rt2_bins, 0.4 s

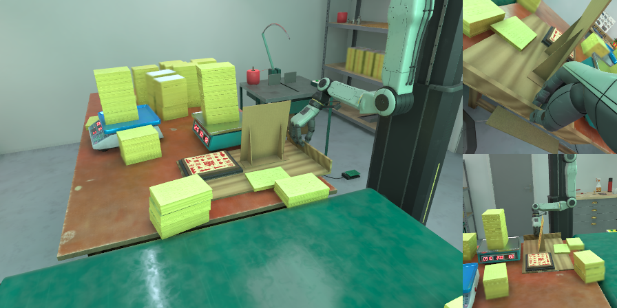R 140 -327 834, -2 1 -100, 96 -26 -2, 3, tips 20 39 149, 27 60 148, 6 61 148, -16 62 144. Base. Camera 1111 614 1439, -48 -76 -44, -84 55 -4

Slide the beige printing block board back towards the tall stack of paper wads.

0 176 115 127 128 128 128 255 128 128 128 128 128 128 128 128 128 128 128 128 128 128 128
